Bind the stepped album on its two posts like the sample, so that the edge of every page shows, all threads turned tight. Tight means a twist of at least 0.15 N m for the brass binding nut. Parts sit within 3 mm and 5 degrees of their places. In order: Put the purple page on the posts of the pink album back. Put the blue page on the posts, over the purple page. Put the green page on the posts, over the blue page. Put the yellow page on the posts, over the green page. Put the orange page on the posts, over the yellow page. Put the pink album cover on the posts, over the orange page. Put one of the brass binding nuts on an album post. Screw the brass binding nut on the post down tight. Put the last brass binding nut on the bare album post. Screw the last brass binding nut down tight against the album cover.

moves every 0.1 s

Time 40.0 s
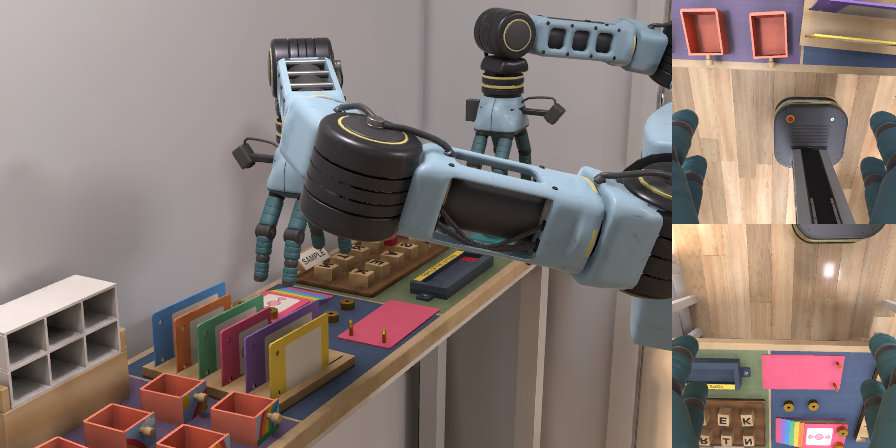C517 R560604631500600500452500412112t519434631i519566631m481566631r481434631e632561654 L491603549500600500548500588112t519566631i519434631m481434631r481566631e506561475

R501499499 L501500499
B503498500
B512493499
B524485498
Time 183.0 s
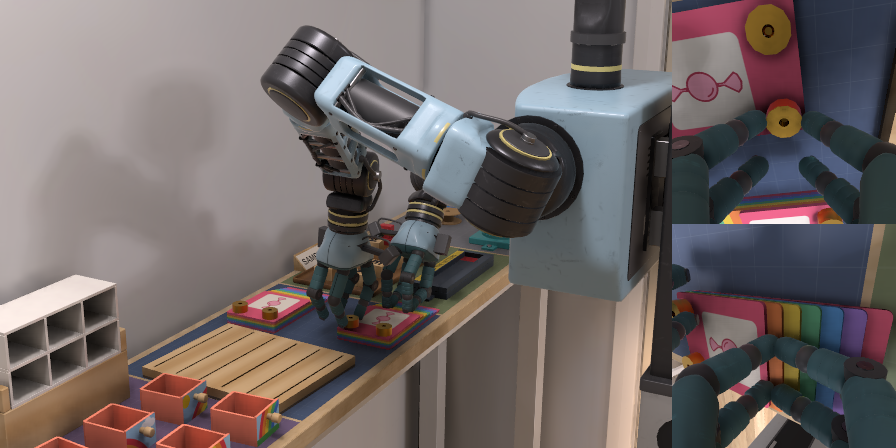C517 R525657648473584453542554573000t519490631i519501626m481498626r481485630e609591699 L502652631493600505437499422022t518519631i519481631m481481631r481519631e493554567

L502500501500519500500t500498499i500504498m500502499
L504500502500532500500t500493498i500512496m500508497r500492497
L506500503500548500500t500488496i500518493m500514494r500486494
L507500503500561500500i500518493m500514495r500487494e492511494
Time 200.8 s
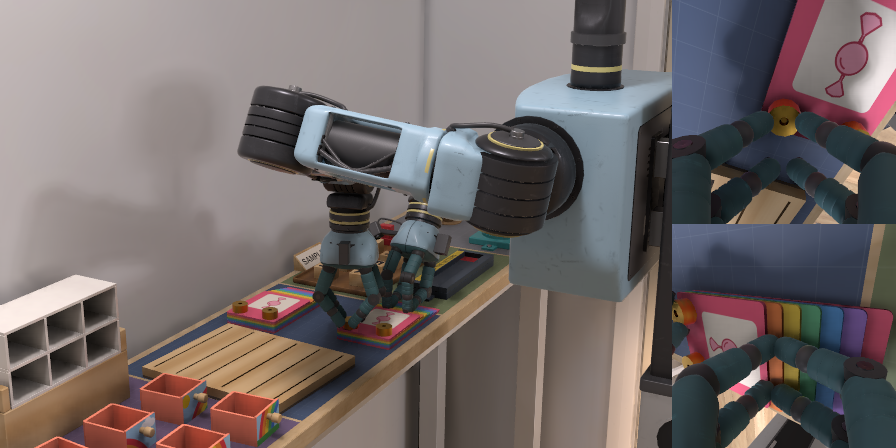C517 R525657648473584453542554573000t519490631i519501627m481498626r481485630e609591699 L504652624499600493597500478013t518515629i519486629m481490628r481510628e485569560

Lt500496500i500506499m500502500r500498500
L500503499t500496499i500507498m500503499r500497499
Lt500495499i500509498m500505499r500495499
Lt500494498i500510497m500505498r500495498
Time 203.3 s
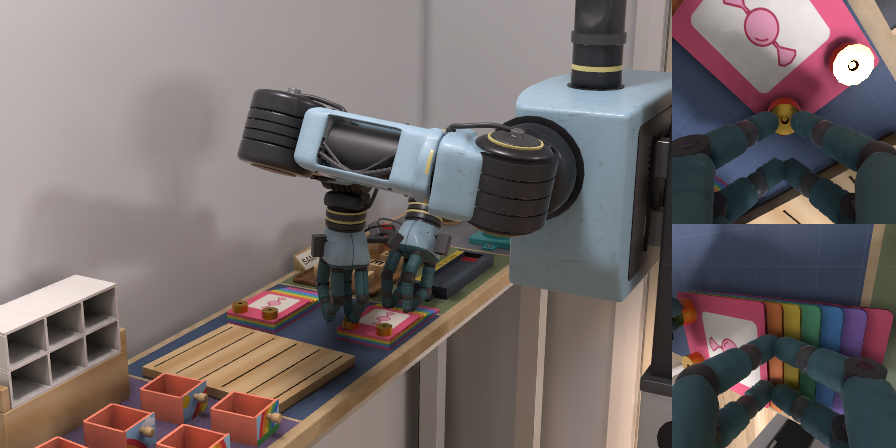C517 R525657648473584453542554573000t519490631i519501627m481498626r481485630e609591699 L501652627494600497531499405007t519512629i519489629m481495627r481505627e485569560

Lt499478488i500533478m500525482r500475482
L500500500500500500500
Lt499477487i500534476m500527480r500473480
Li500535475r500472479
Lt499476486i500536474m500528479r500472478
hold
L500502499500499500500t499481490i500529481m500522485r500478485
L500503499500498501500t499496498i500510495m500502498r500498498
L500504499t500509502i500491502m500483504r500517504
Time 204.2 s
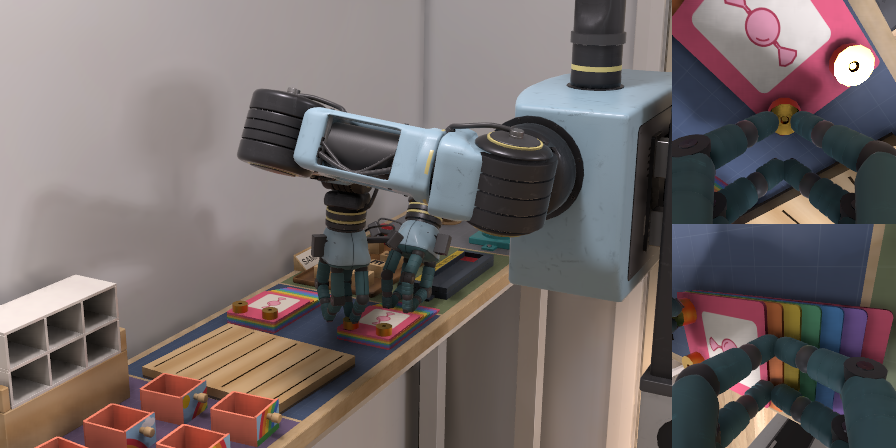C517 R525657648473584453542554573000t519490631i519501627m481498626r481485630e609591699 L501652627494600497532500405007t519512629i519489629m481494627r481505627e485569560

R500506499 Lt500513502i500487502m500480504r500521504
R500499499 L500501499499499500500t500514503i500484503r500518504
R500490499 L500498498t500515502i500485502r500509501
R500481499t500503499i500504502m500506503r500506498 L500491499t500506501i500495501
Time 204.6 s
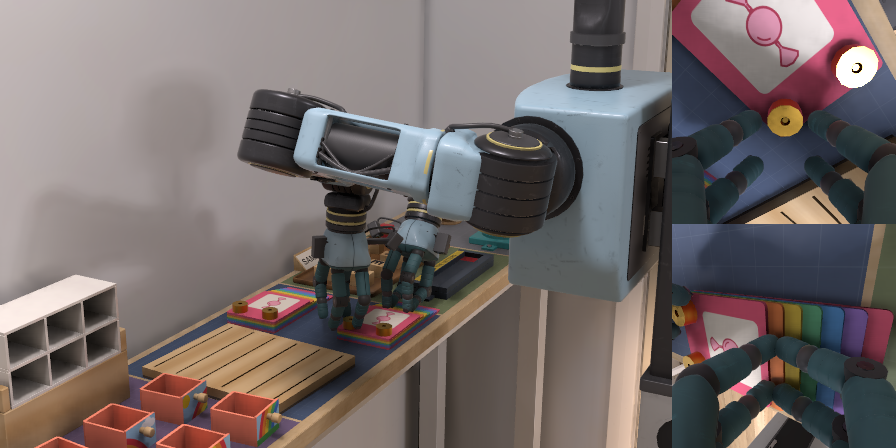C517 R525656648473584454542554573000t519491631i519503628m481500627r481488630e609591700 L501652627493600496534499406034t519525631i519475631m481476631r481524631e485569560

R501473498t500496500i500510503m500512504r500498500 L501485498t500503500i500496500m500495500r500505500
R502464498t500490500i500515503m500516503r500492501 L500481492i500498500
R504457499t500489500i500514502m500515502r500491501 L498477484500501500500m500497500r500503500
R507452503 L494471474m500499500
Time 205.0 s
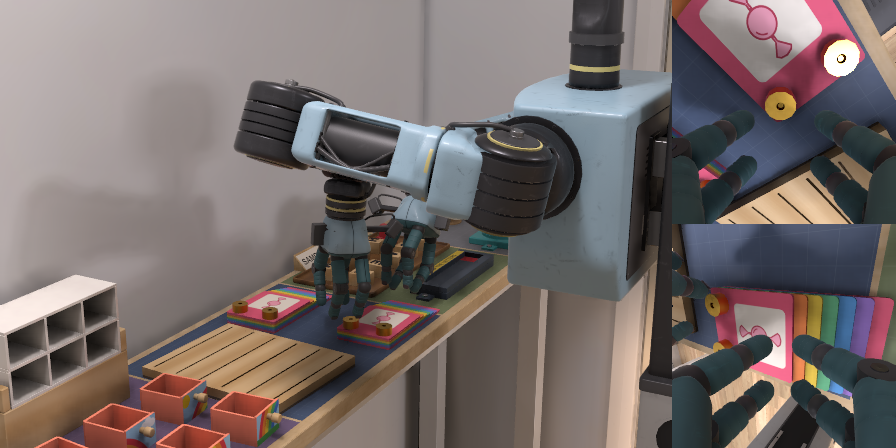C517 R525645648473585454542553573016t519483631i519516631m481515631r481483630e611587700 L501646625493600497533499406040t519528631i519472631m481472631r481528631e484566557

R511452507 L491465465500501500500
R519458512 L489461457500501500500
R526465517 L488461454500502500500
R527479518 L489471458
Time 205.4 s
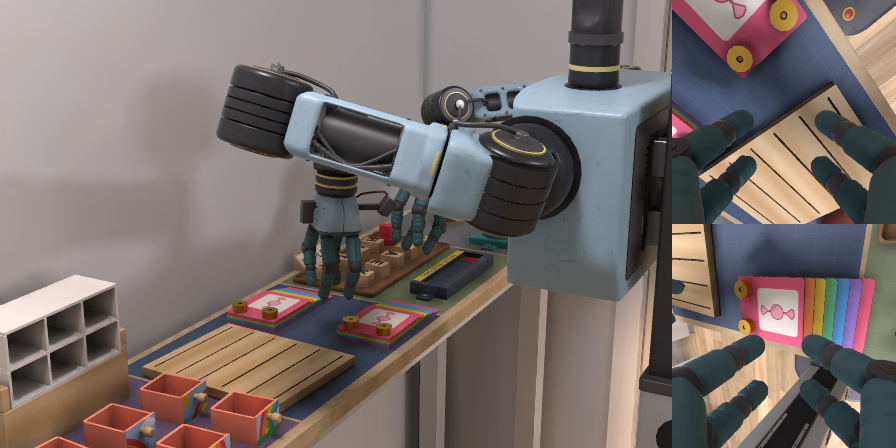C517 R531630652473585454542553573024t519480631i519520631m481520631r481480631e619582699 L497634612493600498532500405041t519528631i519472631m481472631r481528631e481559542

R523492515 L492482466499502500500
R515500510 L495493479
L497498489
hold
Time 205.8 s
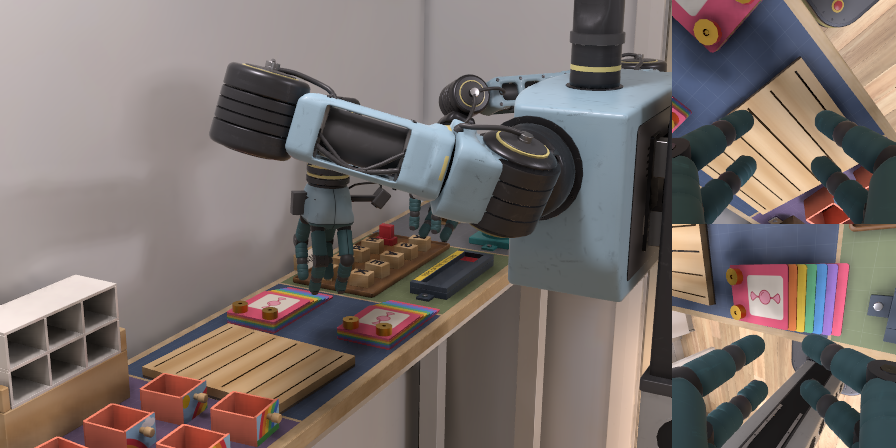C517 R537628656473585454542553573024t519480631i519520631m481520631r481480631e627580698 L495629603493600497530500405041t519528631i519472631m481472631r481528631e480557532

hold
hold
hold
hold
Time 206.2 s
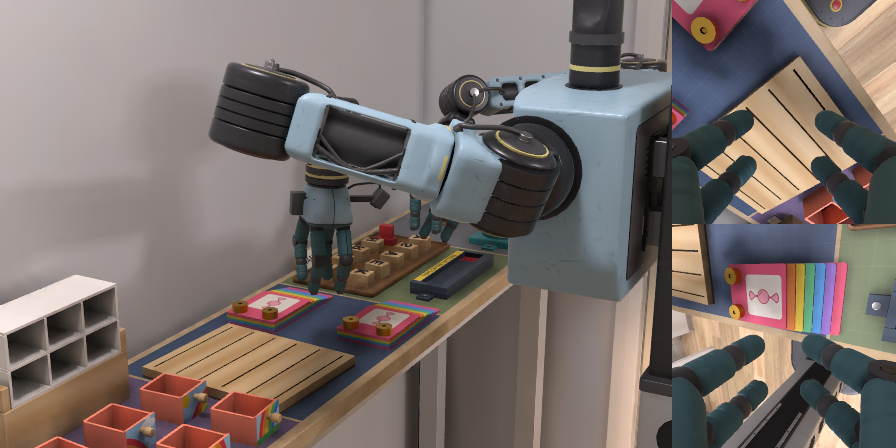C517 R537628656473585454542553573024t519480631i519520631m481520631r481480631e627580698 L494629603493600497530499405041t519528631i519472631m481472631r481528631e480557532

hold
hold
hold
hold
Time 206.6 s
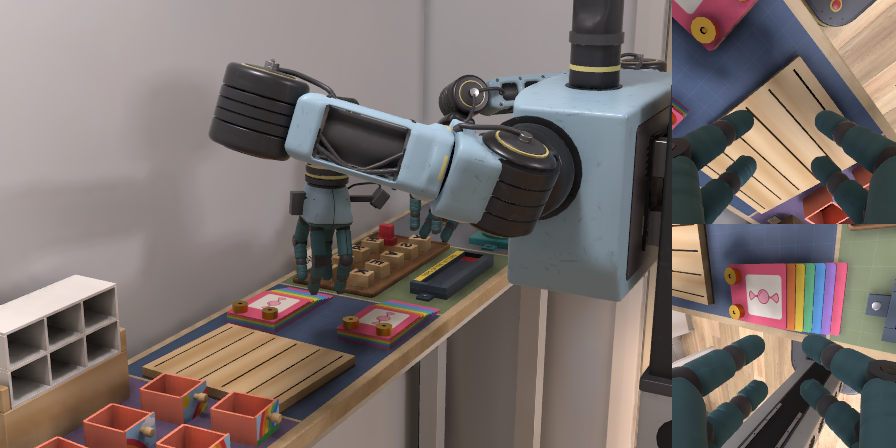C517 R537628656474585454542553573024t519480631i519520631m481520631r481480631e627580698 L494629603493600497530499405041t519528631i519472631m481472631r481528631e480557532

done
